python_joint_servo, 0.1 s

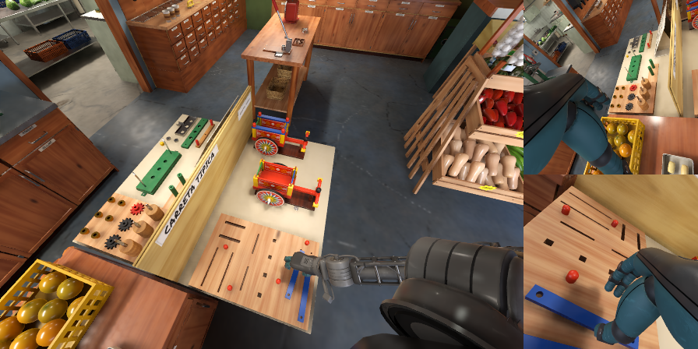R joints -50 43 -16 120 -17 -27 46, 202 -254 946, 1 1 -100, 97 25 1, 47, tips 15 16 124, 24 78 125, 6 78 125, -10 40 66. L joints 36 78 7 114 98 -96 2, 420 401 1542, 0 0 -100, -88 47 0, 96, tips 15 12 123, 21 -106 124, 4 -106 125, -13 -107 122. Torso joints 732. Base. Head -48 55. Camera 209 -54 1806, 39 -43 -81, -74 -67 0
right.servo_j([-0.880, 0.747, -0.285, 2.089, -0.297, -0.469, 0.807])
right.gripper.move(0.047)
right.move_thumb(0.015, 0.016, 0.124)
right.move_index(0.024, 0.078, 0.125)
right.move_middle(0.006, 0.078, 0.125)
right.move_ring(-0.010, 0.040, 0.066)
left.servo_j([0.626, 1.366, 0.115, 1.981, 1.714, -1.676, 0.029])
left.gripper.move(0.096)
left.move_thumb(0.015, 0.012, 0.123)
left.move_index(0.021, -0.106, 0.124)
left.move_middle(0.004, -0.106, 0.125)
left.move_ring(-0.013, -0.107, 0.122)
torso.move(0.732)
base.move(0.000, 0.000, 0.000)
head.move(-0.830, 0.952)

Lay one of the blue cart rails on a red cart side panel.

right.servo_j([-0.830, 0.737, -0.327, 2.010, -0.302, -0.413, 0.782])
right.move_thumb(0.015, 0.015, 0.124)
right.move_index(0.024, 0.077, 0.125)
right.move_ring(-0.010, 0.041, 0.065)
left.servo_j([0.624, 1.365, 0.117, 1.982, 1.713, -1.676, 0.029])
